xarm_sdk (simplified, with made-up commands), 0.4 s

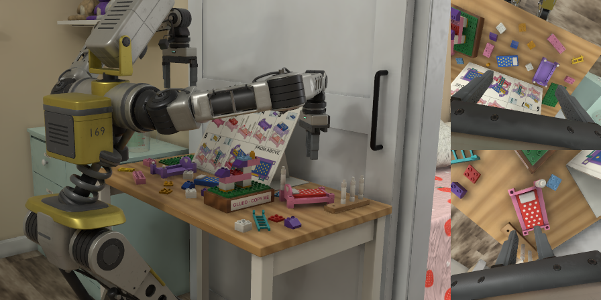R 450 -385 151, 0 0 -100, 61 79 0, 29. L 338 48 323, 0 0 -100, 0 100 0, 110. Base. Camera -848 -1238 498, 72 66 -21, 68 -74 1
right.set_servo_cartesian([449.9, -384.5, 151.2, 180.0, 0.2, 142.6])
right.set_gripper_position(223)
left.set_servo_cartesian([338.1, 47.7, 323.4, -179.9, 0.0, 180.0])
left.set_gripper_position(850)
base.move(0.0, 0.0, 0.0)

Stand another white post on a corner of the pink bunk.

right.set_servo_cartesian([477.5, -464.0, 135.0, 179.9, 0.0, 140.0])
right.set_gripper_position(277)
left.set_servo_cartesian([338.1, 47.6, 323.5, -180.0, 0.0, 180.0])
